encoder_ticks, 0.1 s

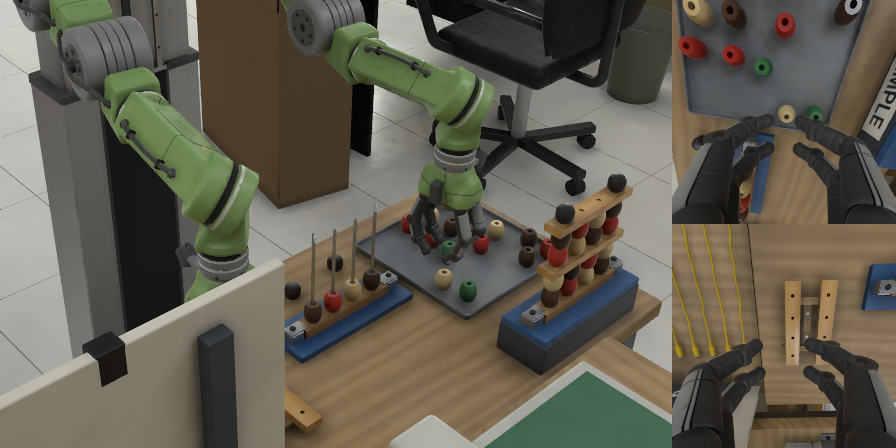R joints 9 1 65 23 145 108 46, 554 -272 127, 0 0 -100, -1 100 0, 46, tips 18 -31 146, 18 31 147, -18 31 147, -18 -31 147. L joints -4 0 39 56 40 -118 -127, 520 165 85, -1 -1 -100, 99 16 -1, 22, tips 18 19 147, 18 -19 147, -18 -19 147, -18 19 146. Torso joints 835. Base. Camera 1361 -853 1019, -60 57 -57, 67 74 3
2151,2062,2791,2308,3703,3282,2567,46,18,-31,146,18,31,147,-18,31,147,-18,-31,147,2004,2047,2497,2684,2506,707,604,22,18,19,147,18,-19,147,-18,-19,147,-18,19,146,835,0,0,2048

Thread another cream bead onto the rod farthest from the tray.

2151,2063,2791,2308,3703,3283,2566,46,18,-31,146,18,31,147,-18,31,147,-18,-31,147,2008,2066,2448,2672,2458,781,568,22,18,19,147,18,-19,147,-18,-18,147,-18,19,147,835,0,0,2048
